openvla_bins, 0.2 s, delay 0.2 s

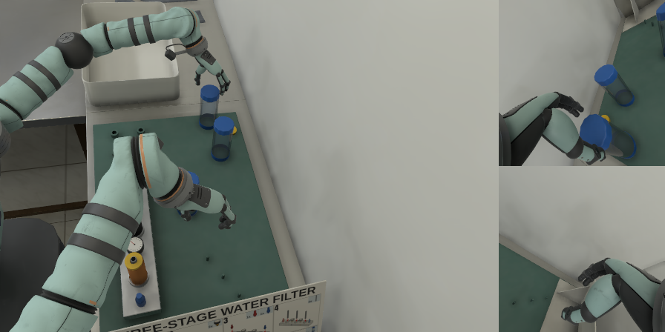R -80 95 688, -14 56 82, 99 12 8, 50, tips 13 8 105, 17 71 106, 4 70 106. L -118 -238 1140, -14 57 81, -93 -35 8, 66, tips 13 -1 104, 17 -79 105, 3 -79 105. Base. Camera 985, 14 -57 -81

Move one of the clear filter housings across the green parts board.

128 128 128 128 128 128 159 128 128 128 128 128 128 128 128 128 127 133 135 128 128 128 165 128 126 128 128 130 128 128 130 128 128 128 128
